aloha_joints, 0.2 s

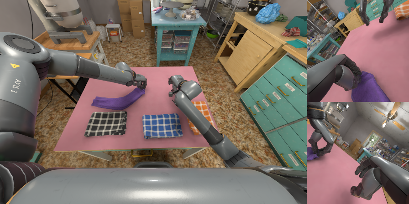R joints 11 26 -29 114 0 -57 36, 602 -123 203, 35 10 -93, 92 15 36, 36, tips 17 21 123, 26 72 125, 6 73 125, -15 73 121. L joints 94 46 -120 89 92 -14 19, 646 85 141, -3 3 -100, -69 72 5, 0, tips 17 -46 120, 25 -59 125, 6 -59 124, -13 -54 121. Torso joints 634. Base. Head 0 54. Camera 123 0 695, 58 0 -81, 0 -100 0
[1.637, 0.795, -2.088, 1.562, 1.599, -0.247, 0.333, 0.00, 0.017, -0.046, 0.120, 0.025, -0.059, 0.125, 0.006, -0.059, 0.124, -0.013, -0.054, 0.121, 0.185, 0.452, -0.509, 1.993, -0.006, -0.997, 0.631, 0.37, 0.017, 0.021, 0.123, 0.026, 0.072, 0.125, 0.006, 0.073, 0.125, -0.015, 0.073, 0.121, 0.634, 0.000, 0.000, 0.000, -0.001, 0.949]

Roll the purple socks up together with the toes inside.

[1.615, 0.871, -2.063, 1.628, 1.400, -0.206, 0.475, 0.00, 0.021, -0.069, 0.108, 0.023, -0.039, 0.116, 0.006, -0.050, 0.120, -0.013, -0.054, 0.121, 0.185, 0.452, -0.510, 1.992, -0.007, -0.996, 0.632, 0.37, 0.017, 0.021, 0.123, 0.026, 0.073, 0.124, 0.006, 0.073, 0.125, -0.015, 0.073, 0.121, 0.634, 0.000, 0.000, 0.000, -0.001, 0.946]
